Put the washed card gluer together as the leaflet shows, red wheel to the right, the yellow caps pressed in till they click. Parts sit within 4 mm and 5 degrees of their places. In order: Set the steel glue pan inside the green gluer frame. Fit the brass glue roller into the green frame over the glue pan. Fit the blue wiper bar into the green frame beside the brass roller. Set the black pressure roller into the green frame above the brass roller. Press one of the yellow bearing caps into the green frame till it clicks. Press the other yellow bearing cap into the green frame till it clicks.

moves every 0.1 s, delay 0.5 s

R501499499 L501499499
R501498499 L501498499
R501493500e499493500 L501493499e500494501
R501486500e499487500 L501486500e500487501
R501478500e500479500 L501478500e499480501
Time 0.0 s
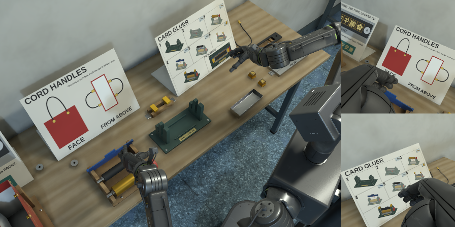C555 R558743481427568497509514599081t513490603i518589604m503590605r489590602l476588586e660701476 L475752390523557579597484484081t513510603i518411604m503411605r489410602l476412586e509755286

R502472499e500475499 L501472500e499476502
R502468499e500472499 L501468499e499473502
R501468499e500471499 L501467499e499472502
R501470500e499471499 L501469499e499473501
R501473500e499472500 L501473500e500474501
R501472500e499472500 L501472500e500473501
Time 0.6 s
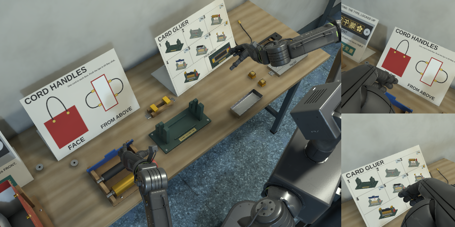C555 R557740481427568497509514599081t513490603i518589604m503590605r489590602l476588586e660698476 L475749390523557579597484484081t513510603i518411604m503411605r489410602l476412586e509752286

R501472499e499472500 L501472500e500472500
R501473499e499473500 L501473499e500473500
R501473499e499474500 L501474499e500474500
R501475500e499475501 L501475499e500475500
R501474500e499474501 L501474500e500475501
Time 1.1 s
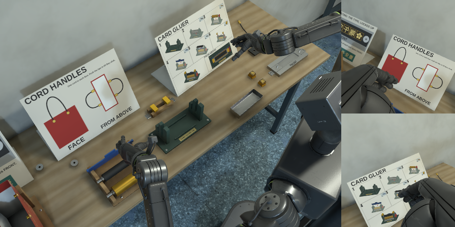C555 R558727481427568497509514599081t513490603i518589604m503590605r489590602l476588586e661687475 L475736390523557579597484484081t513510603i518411604m503411605r489410602l476412586e509741286

R501473500e499473500 L501472500e500474501
R501473499e499473500 L502473500e500474500
R502473499e500473500 L502473499e500474500
R502476499e499474501 L501476499e501474499
R501481499e498477502 L501481499e502477498
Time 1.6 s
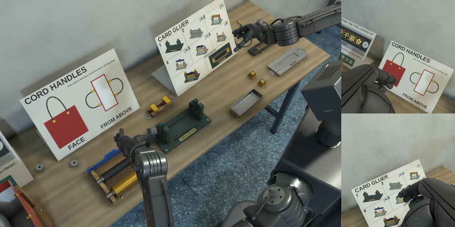C555 R558716481427568497509514599081t513490603i518589604m503590605r489590602l476588586e661676475 L475725390523557579597484484081t513510603i518411604m503411605r489410602l476412586e509730286

R501489500e498484502 L501489499e501485499
hold
hold
hold
hold
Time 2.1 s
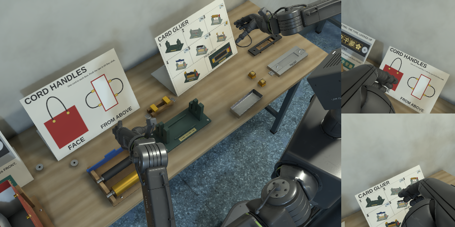C555 R558706481427568497509514599081t513490603i518589604m503590605r489590602l476588586e661665475 L475714390523557579597484484081t513510603i518411604m503411605r489410602l476412586e509719286

hold
Ri501500500r500487501l500496502
Ri502500500m501500500r500463494l502476506
Rm502500500r502448471l505452493
R501499499r502461456l506452469
Rr502485465l504473460
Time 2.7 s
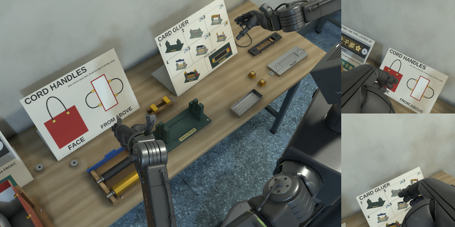C555 R558703481427568497509514599081t513490603i518589604m503590605r489590602l476588586e660661476 L475712390523557579597484484081t513510603i518411604m503411605r489410602l476412586e510715286

Rr501497485l501495473
Rr500500497l500500492
Rr500500498l500500498
R501503502500499499500r500500496l500500498
R499514508501495496500r500500498l500500499e498513509
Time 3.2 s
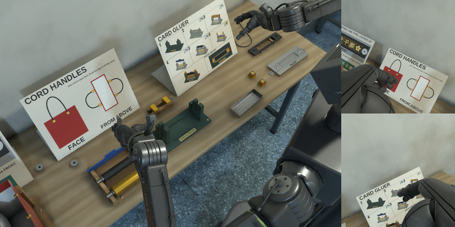C555 R558703481427568497509514599081t513490603i520589604m505590605r491534567l482533568e660661476 L475712390523557579597484484081t513510603i518411604m503411605r489410602l476412586e510715286

R497534517502489492500r500500498l500500499e497529518 L501499500
R497561527504483487500e497548526
R501590535506476482500e499568528
R510617536510471480500e506585523
R524638530513467479500e516598512
R539649517516465480500e526602496
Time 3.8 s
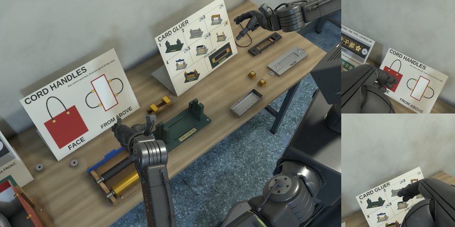C555 R557704482428569496507513599081t513489603i520589604m505590605r492534556l482532551e660662477 L475712390523557579597484484081t513510603i518411604m503411605r489410602l476412586e510715286

R552646501518465482500e533594480
R561631487519467485500e538578467
R564609478517471487500e539559461
R555580476514477490500e532540465
R538550481509485493500e521523475
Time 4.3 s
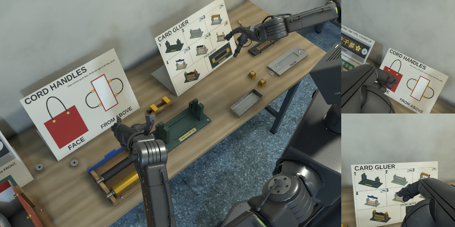C555 R559741494450585483476506597081t513489603i520589604m505590605r492534555l482532550e661689486 L475712390523557579597484484081t513510603i518411604m503411605r489410602l476412586e509715286

R520525489
hold
hold
hold
hold
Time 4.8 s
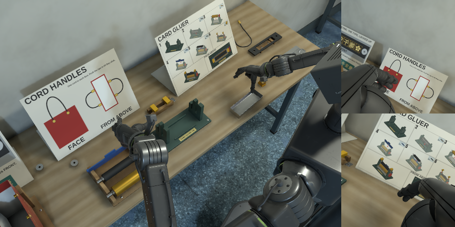C555 R581793492476596488436494577081t513489603i520589604m505590605r492534555l482532550e675720475 L475712390523557579597484484081t513510603i518411604m503411605r489410602l476412586e509715286

hold
hold
R501499499
R501498499
hold
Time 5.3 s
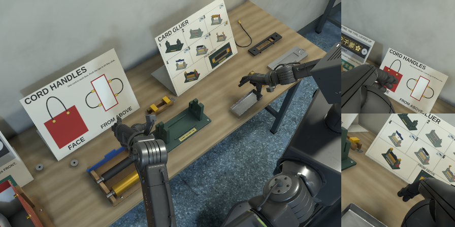C555 R586799489480598491431493572081t513489603i520589604m505590605r492534555l482532550e678723472 L475712390523557579597484484081t513510603i518411604m503411605r489410602l476412586e509715286

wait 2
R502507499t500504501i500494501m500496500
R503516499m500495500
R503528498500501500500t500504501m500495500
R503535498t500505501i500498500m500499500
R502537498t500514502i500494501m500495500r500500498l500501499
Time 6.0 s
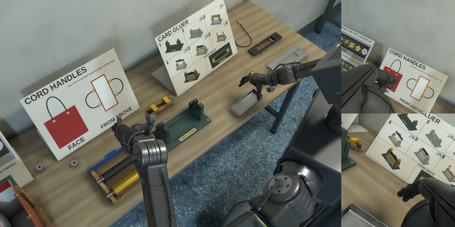C555 R586799489480598491431493572081t513489603i520589604m505590605r492534555l482532550e678722472 L475712390523557579597484484081t513510603i518411604m503411605r489410602l476412586e509715286

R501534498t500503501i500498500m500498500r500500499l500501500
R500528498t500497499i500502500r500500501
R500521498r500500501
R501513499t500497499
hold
